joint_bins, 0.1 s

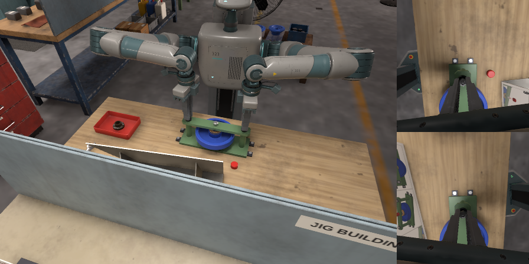R joints 117 35 -98 120 -67 86 10, 476 -129 132, 0 0 -100, -96 30 0, 16. L joints 114 32 -96 114 112 -88 -8, 504 109 133, 0 0 -100, 100 2 0, 16. Torso joints 572. Base. Camera 1251 54 813, -70 -13 -70, -17 99 -1

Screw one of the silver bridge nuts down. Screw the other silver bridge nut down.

134 127 121 128 130 123 166 0 125 128 132 128 127 125 88 0 128 128 128 128
